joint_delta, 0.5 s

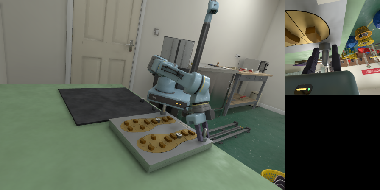R joints 7 80 79 56 -88 69 -32, 754 280 47, 24 41 -88, -85 52 2, 35. Torso joints 401. Camera 1356 172 336, -92 -25 -31, -31 94 17

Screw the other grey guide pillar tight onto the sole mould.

R494498493487503512480497
